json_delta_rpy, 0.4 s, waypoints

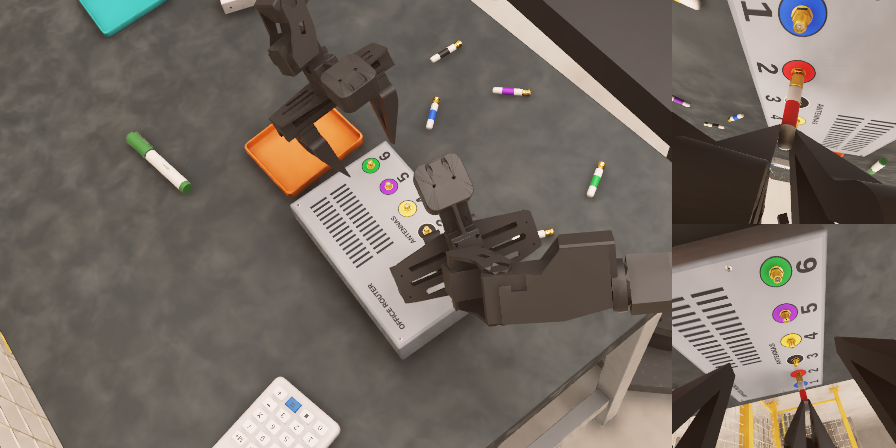R 520 -143 110, -5 52 -85, -100 -7 2, 66. L 510 -7 98, -15 -69 -70, 98 -21 0, 7. Camera 708 358 916, -11 -48 -87, -83 53 -18

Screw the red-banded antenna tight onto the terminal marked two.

{"right": {"position": {"x": 0.1, "y": 0.0, "z": 0.1}}, "left": {"position": {"x": -2.0, "y": 5.2, "z": -6.6}, "rotation": {"roll": 0.8, "pitch": 0.7, "yaw": 0.0}, "grip": 0.38}}
